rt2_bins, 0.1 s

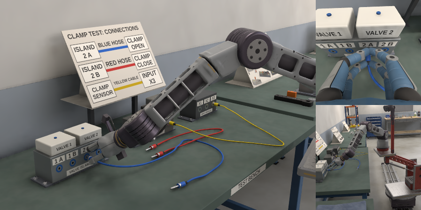R 946 489 70, 80 -15 -58, -18 -98 0, 0, tips 18 -3 145, 18 6 146, -18 8 147, -18 -10 147. Base. Camera 186 1426 620, 47 -83 -31, -87 -49 1

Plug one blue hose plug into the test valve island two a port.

0 131 128 128 128 128 128 255 128 128 128 128 128 128 128 128 128 128 128 128 128 128 128
